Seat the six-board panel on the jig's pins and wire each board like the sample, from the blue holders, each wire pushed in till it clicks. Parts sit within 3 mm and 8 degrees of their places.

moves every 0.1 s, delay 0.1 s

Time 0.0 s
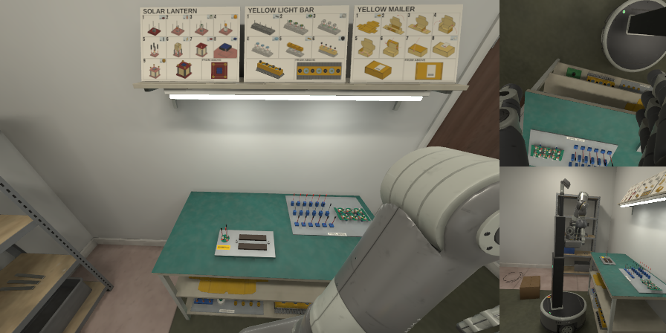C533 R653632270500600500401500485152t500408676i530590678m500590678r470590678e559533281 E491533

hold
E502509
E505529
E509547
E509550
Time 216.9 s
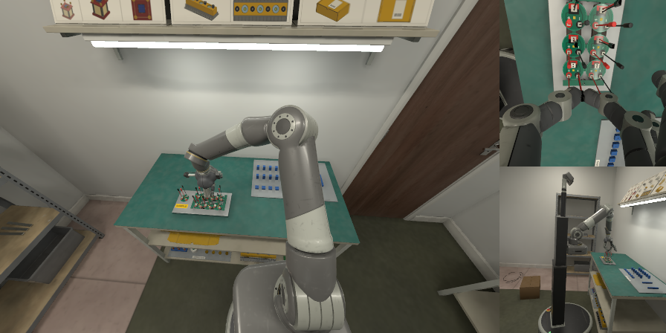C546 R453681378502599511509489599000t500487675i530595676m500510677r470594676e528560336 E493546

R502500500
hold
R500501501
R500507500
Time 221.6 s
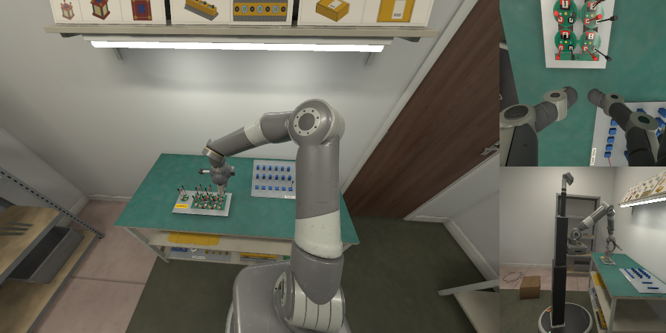C546 R476675382501599512508488599012t500481675i530622659m500517678r470620661e546551329 E493546

R553507514501500500500r500503497e530498493
R553508514i500504496r500503497
R552508515
R552508515r500506495
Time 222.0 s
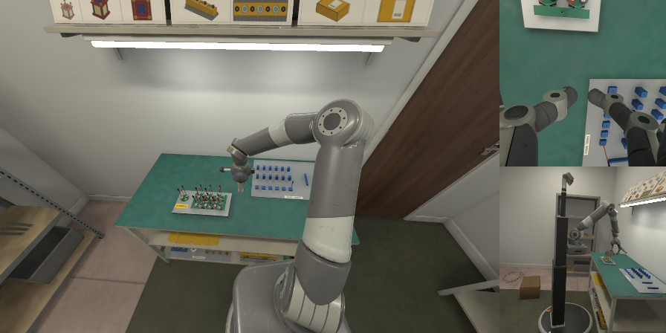C546 R499679389501599513508487599012t500481675i530622659m500517678r470618663e559551326 E493546

R552507514501500500500e527504493
R553507514r500505496e528505493
R553507515r500503497e526506494
R552508515501500499500e524507495
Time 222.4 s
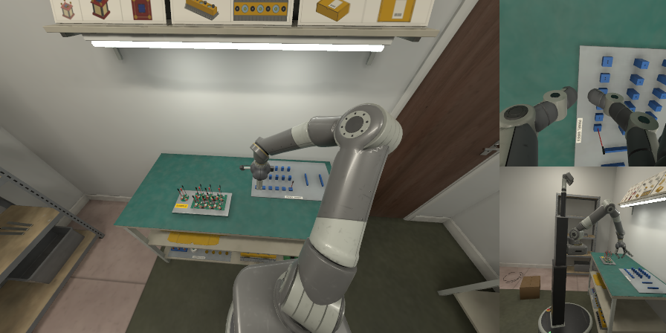C546 R523682395501599514508486599012t500481675i530622659m500517678r470623658e571553323 E493546

R552508514e524509495
R552507514e524510494
R552507515501501500500e524511495
R552508515e523512496
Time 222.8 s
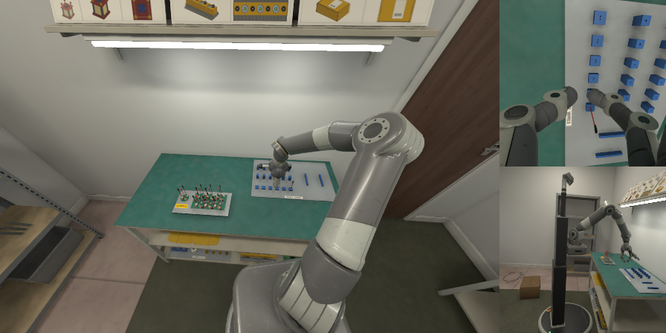C546 R546685401501599515508485599012t500481675i530622659m500517678r470625657e582557320 E493546

R549507514501500500500e521512496
R544507512e519512496
R533507509501500499500e513510498
R520506506e508507500
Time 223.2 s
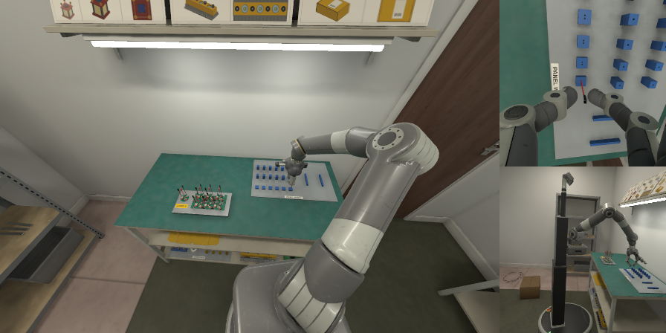C546 R567688406501599516508484598012t500481675i530622659m500517678r470625657e590563318 E493546

R508503502
R502500500
hold
hold
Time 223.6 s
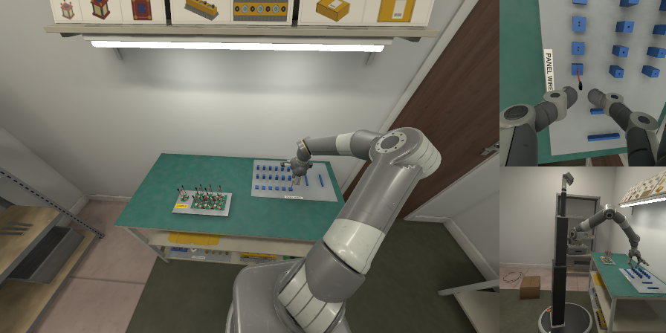C546 R570690407501599516508484598012t500481675i530622659m500517678r470625657e591564319 E493546

hold
hold
R500503500
R500507500
R499511501501499500500
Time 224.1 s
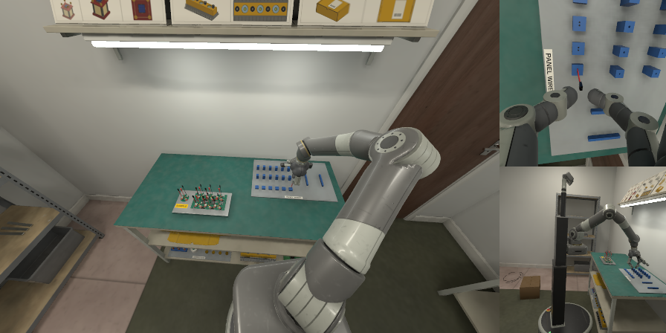C546 R570691407502599516508484598012t500481675i530622659m500517678r470625657e591565319 E493546

R499514501
R500513500
R500510500t500503501i500503497m500497501
R500505500500501500500t500504501m500496501
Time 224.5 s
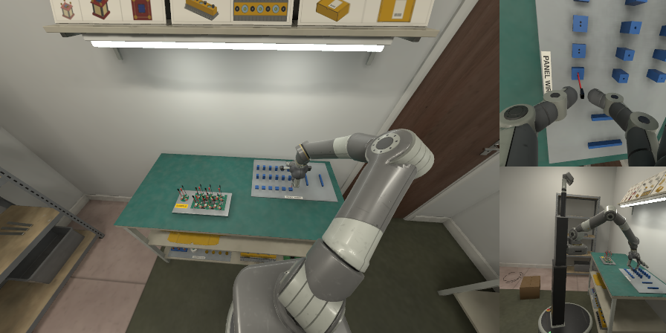C546 R570697407501599517507483598012t500481676i530622660m500517678r470625657e591567321 E493546

R500502500500502500500m500496500
R500500500t500505500m500494500
Rt500506500m500494500
Rt500506500m500494500
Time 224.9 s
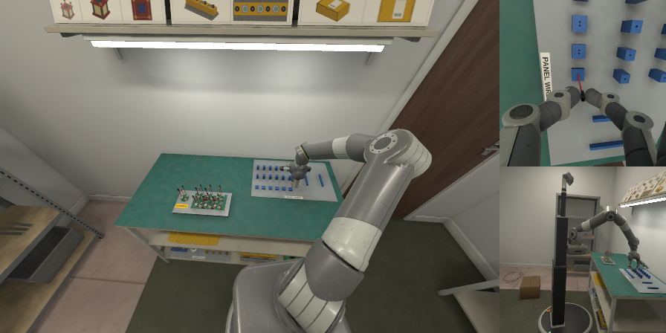C546 R570697408502599517509483598003t500485676i530621660m500512679r470625657e591567322 E493546

Rt500503499i500503497m500495498r500499501
Rt500506496i500500499m500489494r500494505
R500500500t500510494i500496503m500482490r500493506
R500498500t500511494i500494505r500492506
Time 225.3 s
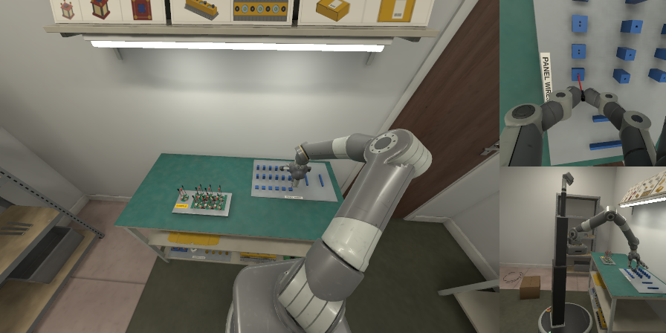C546 R570697408502599517509483598000t500487676i530617664m500510678r470620661e591567322 E493546

R500495500t500512495i500494504m500482492r500492506
R500493499i500496503m500483492r500492506
R500491499i500496502r500492505
R499482500i500495503r500492505
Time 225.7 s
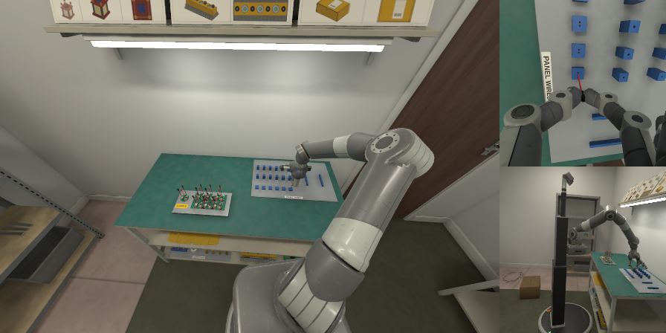C546 R570694407502599517509483598000t500487675i530610669m500510678r470611668e591566320 E493546

R498473500r500492505
R497462500499500500500i500494504r500492505e496483486
R494453499i500494503r500492505e494480484
R490450499r500493504e491478483
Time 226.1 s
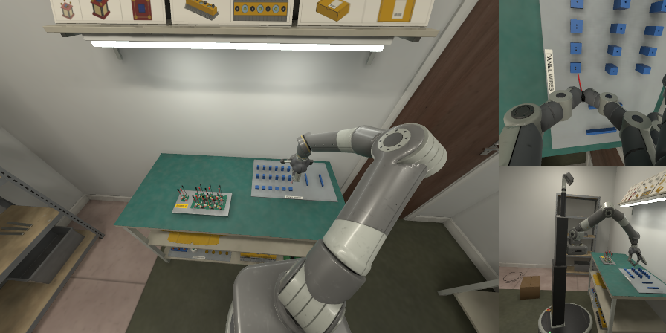C546 R569681407502599517509483598000t500487676i530605672m500510678r470602673e589560316 E493546

R485451498499500500500e488478485
R479453497i500496502r500498501e485480487
R474456497
R468461496i500495502r500499500
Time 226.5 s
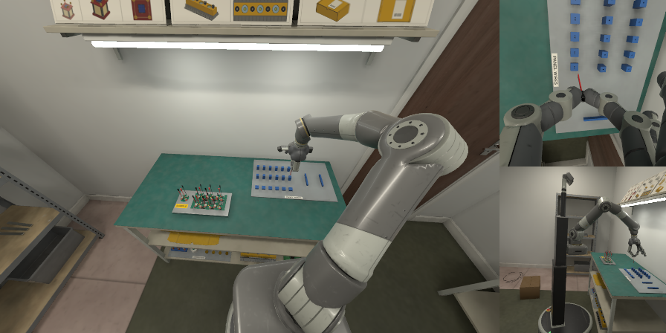C546 R560657406502599516509484598000t500487676i530599675m500510678r470597676e582548308 E493546

R462465495
R458471494498500500500
R455476493i500499500r500498500e481491500
R452482493e483494502
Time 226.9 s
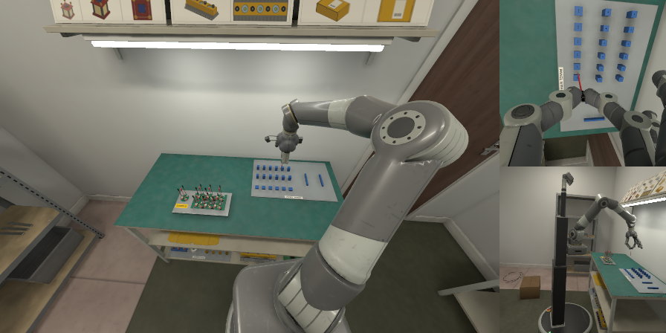C546 R542644404502599515509485598000t500487676i530595676m500510678r470596676e573542306 E493546

R451486493
R450490493499500501500
R449494492
R449496493e482500511
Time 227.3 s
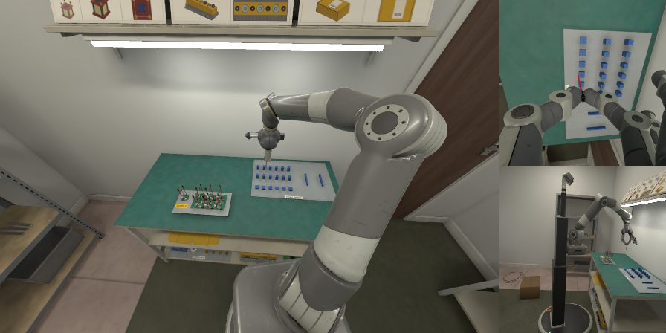C546 R519639401502599514509486599000t500487676i530595676m500510678r470594676e563540308 E493546

R449496493e482502513
R449497493499499500500e480503513
R449499492e479504514
R449502492e479506515
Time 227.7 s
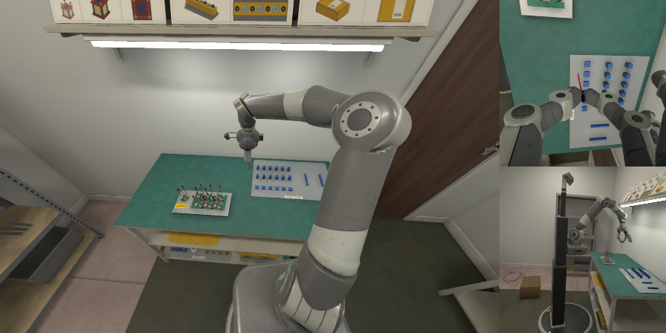C546 R496638398502599513509487599000t500487676i530595676m500510678r470594676e555541315 E493546

R450505492500500501500
R451511493
R452517493
R456524494499500501500
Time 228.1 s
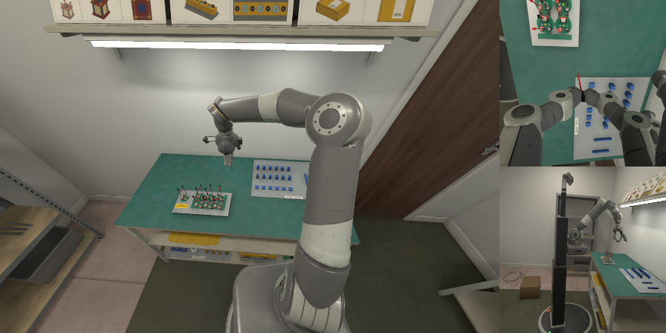C546 R474643395502599513509487599000t500487676i530595676m500510678r470594676e544545323 E493546

R461530495e479519523
R468538495e482521523
R473543496e483521521
R480546497e484522519
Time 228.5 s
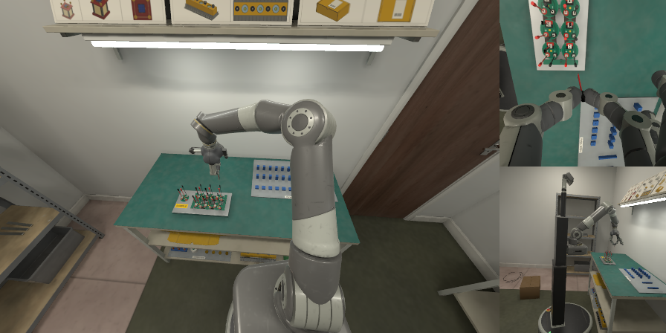C546 R459659393501599511509489599000t500487676i530595676m500510678r470594676e534555333 E493546

R486544498500499501500e488521517
R494528498e494513510
R499509499e499504503
Re501500500
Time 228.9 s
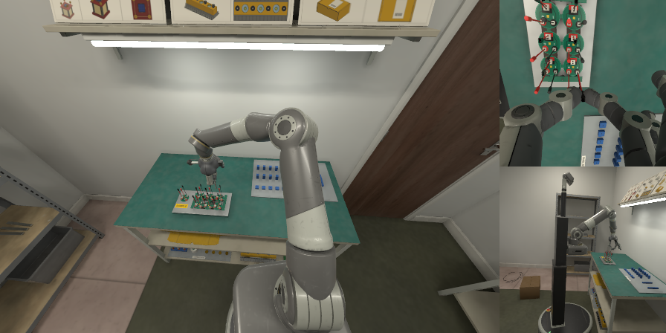C546 R455672392501599511508489599000t500487676i530595676m500510678r470594676e531561337 E493546

hold
hold
hold
R499519500
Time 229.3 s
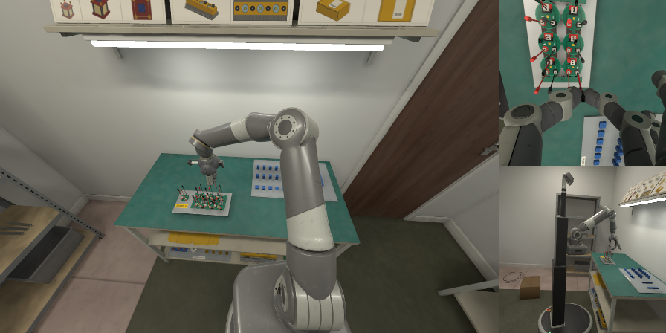C546 R455671392500599511508489599000t500487676i530595676m500510678r470594676e531560337 E493546

R497538500
R497536500
R499522500500500500500e497513509
R500509499
